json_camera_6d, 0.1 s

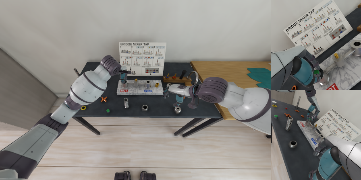R 233 68 596, 0 61 79, -54 -67 52, 56, tips 22 20 153, 34 96 154, 9 96 154. L -95 -82 726, 0 62 79, -12 78 -61, 10, tips 21 -42 153, 34 -73 155, 8 -72 154. Base. Head 1 52. Camera 1407, 0 -62 -78
{"right": {"position": [0.233, 0.068, 0.596], "rotation": [-0.842, 0.426, -0.331, -0.540, -0.666, 0.516], "gripper": 0.056, "thumb": [0.022, 0.020, 0.153], "index": [0.034, 0.096, 0.154], "middle": [0.009, 0.096, 0.154]}, "left": {"position": [-0.095, -0.082, 0.726], "rotation": [0.993, 0.097, -0.074, -0.122, 0.780, -0.613], "gripper": 0.010, "thumb": [0.021, -0.042, 0.153], "index": [0.034, -0.073, 0.155], "middle": [0.008, -0.072, 0.154]}, "base": [0.000, 0.000, 0.000], "head": [0.017, 0.901]}

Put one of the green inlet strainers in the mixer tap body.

{"right": {"position": [0.233, 0.068, 0.596], "rotation": [-0.842, 0.426, -0.331, -0.540, -0.665, 0.516], "gripper": 0.055, "thumb": [0.022, 0.020, 0.154], "index": [0.034, 0.096, 0.154], "middle": [0.009, 0.097, 0.155]}, "left": {"position": [-0.094, -0.081, 0.727], "rotation": [0.993, 0.097, -0.074, -0.122, 0.780, -0.614], "gripper": 0.000, "thumb": [0.024, -0.053, 0.150], "index": [0.032, -0.064, 0.152], "middle": [0.009, -0.069, 0.153]}, "base": [0.000, 0.000, 0.000], "head": [0.017, 0.901]}
